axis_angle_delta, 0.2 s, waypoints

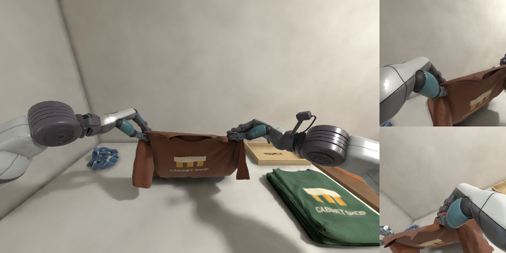R 714 -166 321, 23 91 -35, 97 -21 9, 0, tips 20 46 153, 31 61 154, 5 59 153. L 710 170 319, 34 -51 -79, -87 14 -46, 0, tips 21 -51 154, 31 -66 156, 6 -63 154. Base. Head 0 22. Camera 251 0 541, 93 0 -37, 0 -100 0

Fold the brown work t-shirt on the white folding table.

right position: 0.1 -0.1 0.0; rotation: 0.58 0.07 0.81 0.1; thumb: 0.6 3.6 -1.6; index: -0.4 -2.4 -1.1; middle: 0.2 -0.9 -0.5
left position: 0.1 0.0 -0.1; rotation: -0.28 0.75 -0.61 0.2; thumb: 0.5 -3.8 -1.8; index: -0.3 2.7 -1.2; middle: 0.1 1.0 -0.5
base: 0.2 0.0 0.0
head: 0.0 -0.1
